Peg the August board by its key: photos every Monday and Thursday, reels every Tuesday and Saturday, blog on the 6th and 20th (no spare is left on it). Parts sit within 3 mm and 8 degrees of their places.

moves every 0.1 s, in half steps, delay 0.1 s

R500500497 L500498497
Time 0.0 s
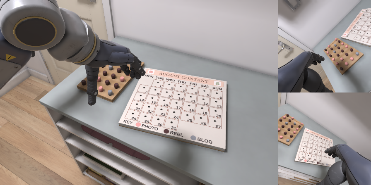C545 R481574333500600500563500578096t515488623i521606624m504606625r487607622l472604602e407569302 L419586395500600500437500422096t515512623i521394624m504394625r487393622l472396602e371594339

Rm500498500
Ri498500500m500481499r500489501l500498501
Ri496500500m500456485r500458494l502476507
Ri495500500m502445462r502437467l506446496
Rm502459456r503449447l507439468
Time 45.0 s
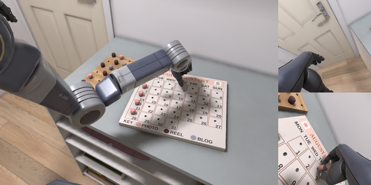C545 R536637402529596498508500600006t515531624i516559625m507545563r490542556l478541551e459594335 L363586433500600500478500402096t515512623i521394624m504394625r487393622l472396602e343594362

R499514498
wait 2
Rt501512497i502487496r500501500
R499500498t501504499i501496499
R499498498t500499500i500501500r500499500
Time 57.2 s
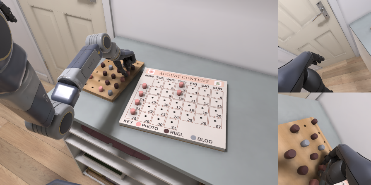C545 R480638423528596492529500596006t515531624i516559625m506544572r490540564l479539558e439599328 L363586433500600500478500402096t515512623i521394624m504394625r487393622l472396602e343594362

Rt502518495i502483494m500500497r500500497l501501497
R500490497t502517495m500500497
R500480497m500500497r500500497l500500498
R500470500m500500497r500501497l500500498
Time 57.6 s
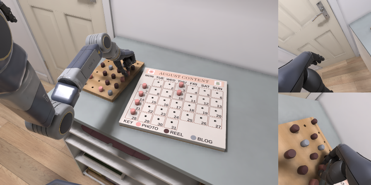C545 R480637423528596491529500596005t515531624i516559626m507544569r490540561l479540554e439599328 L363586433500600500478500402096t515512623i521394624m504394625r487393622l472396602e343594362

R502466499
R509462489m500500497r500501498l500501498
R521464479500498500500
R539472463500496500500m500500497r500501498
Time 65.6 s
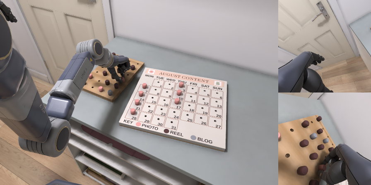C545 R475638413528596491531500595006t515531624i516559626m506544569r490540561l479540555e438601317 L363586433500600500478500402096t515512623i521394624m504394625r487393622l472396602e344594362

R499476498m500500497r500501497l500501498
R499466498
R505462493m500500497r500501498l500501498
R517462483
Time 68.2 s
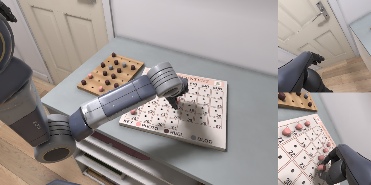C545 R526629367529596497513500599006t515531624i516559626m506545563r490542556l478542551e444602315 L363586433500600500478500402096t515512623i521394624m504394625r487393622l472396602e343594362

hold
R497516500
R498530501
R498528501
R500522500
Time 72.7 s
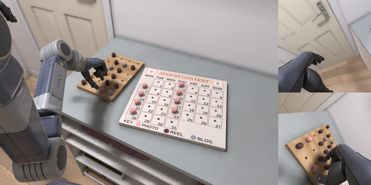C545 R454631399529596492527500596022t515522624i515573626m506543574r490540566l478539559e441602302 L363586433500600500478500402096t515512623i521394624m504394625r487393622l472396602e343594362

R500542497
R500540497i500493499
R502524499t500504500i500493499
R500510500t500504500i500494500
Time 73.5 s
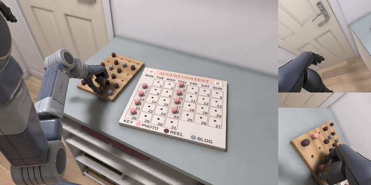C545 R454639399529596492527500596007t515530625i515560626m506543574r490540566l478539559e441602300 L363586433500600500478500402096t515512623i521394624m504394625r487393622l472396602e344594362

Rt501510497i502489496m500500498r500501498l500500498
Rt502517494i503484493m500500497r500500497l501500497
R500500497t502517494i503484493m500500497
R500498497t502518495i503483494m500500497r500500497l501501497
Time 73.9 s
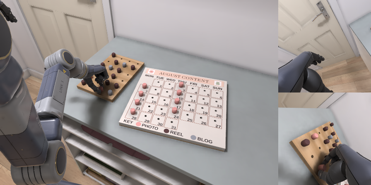C545 R454639399529596492527500596005t515531624i516559625m507543571r491540563l479539557e441602300 L363586433500600500478500402096t515512623i521394624m504394625r487393622l472396602e344594362

R500490497m500500497r500500497
R500480497m500500497l500500498
R499472498i502482493m500500497r500500497l500500498
R500466497
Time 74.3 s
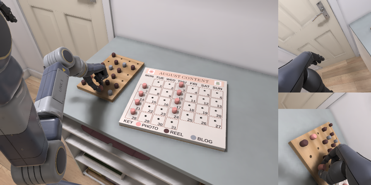C545 R454635398529596493527499596005t515532624i517560626m507543568r491540560l479540554e441602301 L363586433500600500478500402096t515512623i521394624m504394625r487393622l472396602e343594362

R511462491m500500497r499501497l500501498
R527462482500498500500
R547472469500496500500
R565482459500496500500m500501498r500501499l500501499
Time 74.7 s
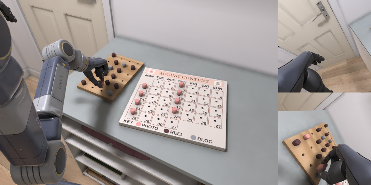C545 R459628395529596493525499597005t515531624i517559626m507543565r490541558l479541552e441602299 L363586433500600500478500402096t515512623i521394624m504394625r487393622l472396602e343594362

R577490451500494500500
R583496446500494500500
R584498445500494500500t503517494m500501499r500501499
R586500446500494500500
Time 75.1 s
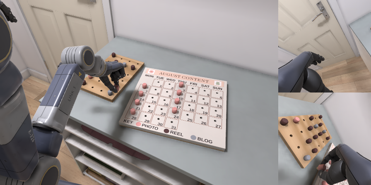C545 R477627384529596494521500598006t515531624i517559626m507545563r490542557l478541551e438601291 L363586433500600500478500402096t515512623i521394624m504394625r487393622l472396602e343594362

R586500446500492500500
R584500445499492498500
R583498446499494498500
R584500447500494500500
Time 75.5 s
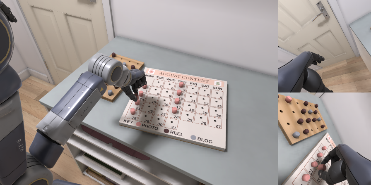C545 R496627372529596495516500599006t516531624i517559626m507545563r490542556l478541551e435601291 L363586433500600500478500402096t515512623i521394624m504394625r487393622l472396602e344594362

R584504445500492500500
R583506446499492498500
R574508451499494498500
R565508459500496500500
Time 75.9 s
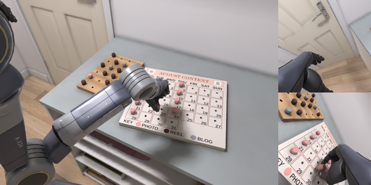C545 R514628361529596497511500599006t516531624i517559626m507545563r490542556l478541551e436602301 L363586433500600500478500402096t515512623i521394624m504394625r487393622l472396602e344594362

R550506466500496500500
R534504475
R518502487500498497500
hold
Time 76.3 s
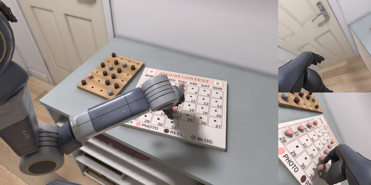C545 R522629356529596498509500600006t516531624i517559626m507545563r490542556l478541551e439602308 L363586433500600500478500402096t515512623i521394624m504394625r487393622l472396602e344594362

R499498498500500500500
hold
hold
hold
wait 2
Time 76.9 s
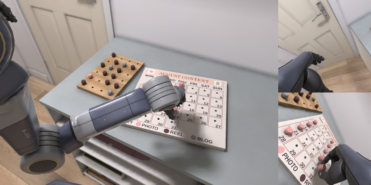C545 R522629356529596498509500600006t516531624i517559626m507545563r490542556l478541551e439602309 L363586433500600500478500402096t515512623i521394624m504394625r487393622l472396602e344594362

R497498497t504517494r500501499
hold
hold
hold
R503510500
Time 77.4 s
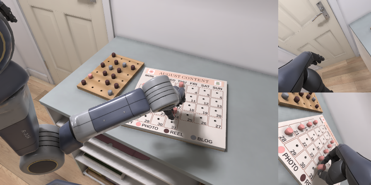C545 R522629356529596498509500600006t518531624i517559626m507545563r490543556l478541551e439602308 L363586433500600500478500402096t515512623i521394624m504394625r487393622l472396602e344594362

R504520502
R503522500
R500518500
R499514498
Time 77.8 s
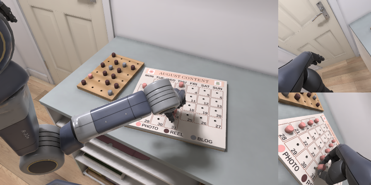C545 R523633356529596498509500600006t518531624i517559626m507545563r490543556l478541551e439602308 L363586433500600500478500402096t515512623i521394624m504394625r487393622l472396602e344594362

R499514498
R499518498t501517495
R499522498
R499516498
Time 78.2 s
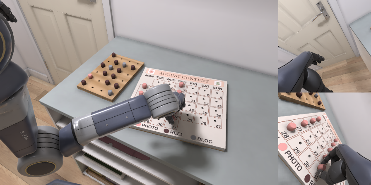C545 R523637357529596498509500600006t517531624i517559626m507545563r490543556l478541551e438602307 L363586433500600500478500402096t515512623i521394624m504394625r487393622l472396602e344594362

hold
hold
hold
Rt501509498i501491497
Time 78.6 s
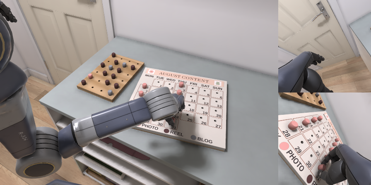C545 R523638357529596498509499600006t517531624i517559626m507545563r490543556l478541551e438602307 L363586433500600500478500402096t515512623i521394624m504394625r487393622l472396602e343594362

R500500497t500501500i500500501
Rt500499500i500502500
R499496498t500498500i500503500
R499484498t500497499i500504499
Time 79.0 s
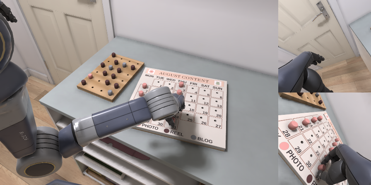C545 R523638357529596498509500600010t517529625i517561626m507545563r490543556l478541551e438602307 L363586433500600500478500402096t515512623i521394624m504394625r487393622l472396602e344594362

R496470501t500492500i500509500m500499503r500499502l500499502
R488462513t499492500i499510500m500499506r500497503l500499504
R478462530t499495500r500498506l500499503
R467470550i499503500m500500506r500499504l501499505
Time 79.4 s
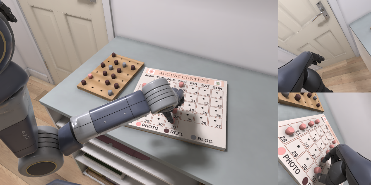C545 R520631360529596498509500600022t516521624i516571626m507544568r490540559l478540554e439602307 L363585433500600500478500402096t515512623i521394624m504394625r487393622l472396602e344594362

R456480565t499500500i499501500m500500505
R450490576m500499505r500500502l501499504
R446496582r500500502l500500502
R443498584r500500502
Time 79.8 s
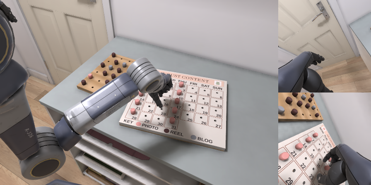C545 R510628376529596497509500600022t515521624i515572626m507543574r490540563l479539559e439602307 L363586433500600500478500402096t515512623i521394624m504394625r487393622l472396602e344594362

R442498583r500500502l500500501
R443498584r500500502
R443498584r500500502e499496538
R445498583
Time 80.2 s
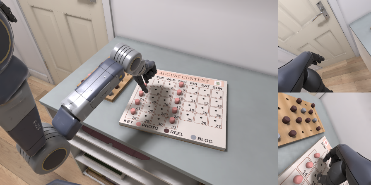C545 R498628395529596497509500600022t515521624i515572626m507543574r490540565l479539560e439602312 L363586433500600500478500402096t515512623i521394624m504394625r487393622l472396602e344594362

R442498583
R445498583
R443498584
R444498581
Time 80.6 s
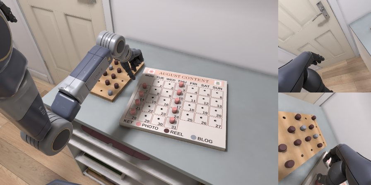C545 R486628414529596497509500600022t515521624i515572626m507543574r490540566l479539560e439600322 L363586433500600500478500402096t515512623i521394624m504394625r487393622l472396602e343594362

R444498581
R445500583
R446504582
R450506573
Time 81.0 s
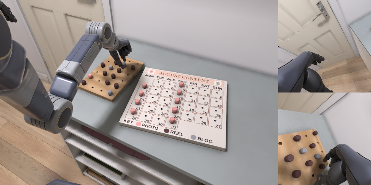C545 R474629432529596497509500600022t515521624i515572626m507543574r490540566l479539560e437596335 L363586433500600500478500402096t515512623i521394624m504394625r487393622l472396602e343594362

R456508562
R466506549
R475504535
R488502516
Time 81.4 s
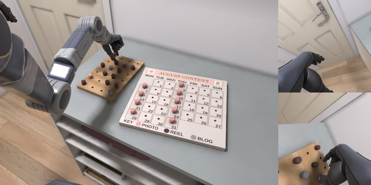C545 R466631444529596497509500600022t515521624i515572626m507543574r490540566l479539560e435591344 L363586433500600500478500402096t515512623i521394624m504394625r487393622l472396602e343594362

hold
R500498497
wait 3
R502500499
R503500497
hold
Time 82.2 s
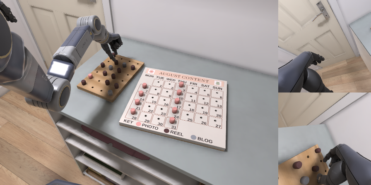C545 R465631445529596498509500600022t515521624i515572626m507543574r490540566l479539560e435591344 L363586433500600500478500402096t515512623i521394624m504394625r487393622l472396602e343594362

hold
hold
R500520497t500505500i500494500
R499538496
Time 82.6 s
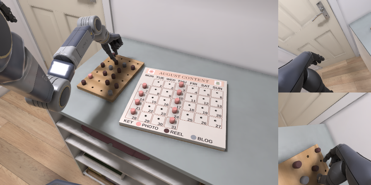C545 R466632444529596498509500600020t515522624i515571626m507543574r490540566l479539560e435591344 L363586433500600500478500402096t515512623i521394624m504394625r487393622l472396602e343594362

R499536496t500505500i500494500
R499522498t500504500i500494500
R499510498t500504500i500494500
Rt499504500i500493500
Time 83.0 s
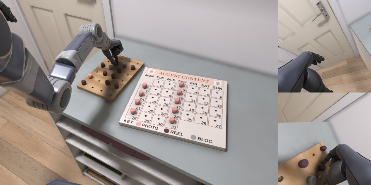C545 R466638444529596497509500600010t515528624i516563626m507543574r490540566l479539560e436592343 L363586433500600500478500402096t515512623i521394624m504394625r487393622l472396602e343594362

Rt500504500i501493500
Rt500505500i500498499
R502500499t501506498i501492497l500500499
Rt501512496i502486495m500500497r500500497l500500497
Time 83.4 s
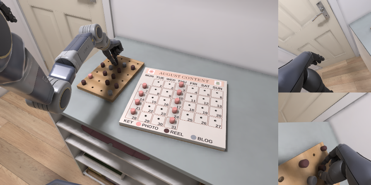C545 R466638444529596498509500600007t515530625i515560626m507543574r490540566l479539560e436592343 L363586433500600500478500402096t515512623i521394624m504394625r487393622l472396602e343594362

Rt501517494i503481493l501500497
Rm500500497r500500497
R500496497t502517495m500500497r500500497l501501498
R500490497m500500497l501500498
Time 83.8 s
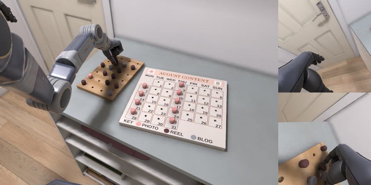C545 R466638444529596498509500600006t515531624i516559626m507543570r490540562l479539556e436592343 L363586433500600500478500402096t515512623i521394624m504394625r487393622l472396602e343594362

R500480497m500500497r500500497l500500498
R499470498m500500497r500500497l500500498
R502464496
R512460489m500500497r500501497l500501498
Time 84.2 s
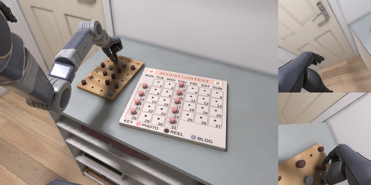C545 R466633444529596498509500600006t515531624i516559625m507544567r491540559l479540554e435591343 L363586433500600500478500402096t515512623i521394624m504394625r487393622l472396602e343594362

R525462480500498500500
R546472465500496500500m500500497r499501498l500501498
R563482450500494500500
R575490443498492501500
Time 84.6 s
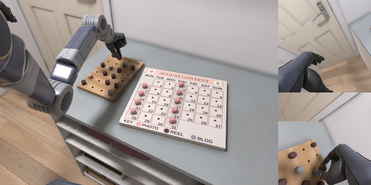C545 R475627437529596499506499600006t515531624i516559625m507544564r490541557l478541552e438594340 L363586433500600500478500402096t515512623i521394624m504394625r487393622l472396602e343594362

R582496439498490501500m500501499r500502499l500501499
R583500437500490500500
R582500439500490500500
R582502439500490500500e516506488
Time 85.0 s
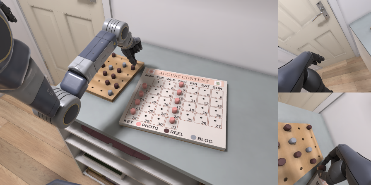C545 R493626424529596501498500600006t515531624i516559625m507545563r490543556l478542551e443596334 L363586433500600500478500402096t515512623i521394624m504394625r487393622l472396602e343594362

R581506437499492498500
R573508444499492498500
R563508453500492500500
R548506463
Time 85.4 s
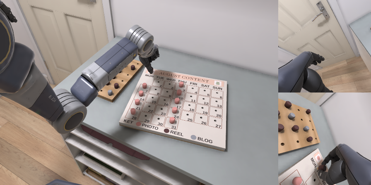C545 R509628413529596502492500600006t515531624i516559625m507545563r490543556l478542551e447597332 L363586433500600500478500402096t515512623i521394624m504394625r487393622l472396602e344594362

R534504472500496500500
R518502484
hold
R499498498
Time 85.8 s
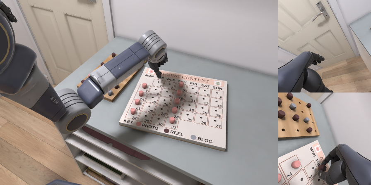C545 R514629409529596503490500600006t515531624i516559625m507545563r490543556l478542551e449597332 L363586433500600500478500402096t515512623i521394624m504394625r487393622l472396602e344594362

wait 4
R497498500
hold
hold
hold
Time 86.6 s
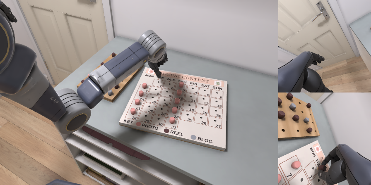C545 R513629409529596503490500600006t515531624i516559625m507545563r490543556l478542551e449597332 L363586433500600500478500402096t515512623i521394624m504394625r487393622l472396602e344594362

R500514500
R501530502
R500532500
R499522498
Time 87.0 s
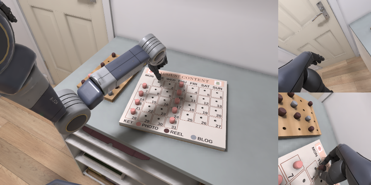C545 R514634410529596503490500600006t515531624i516559625m507545563r490543556l478542551e449597332 L363586433500600500478500402096t515512623i521394624m504394625r487393622l472396602e343594362

R500522497
R500524497
R499516498
hold
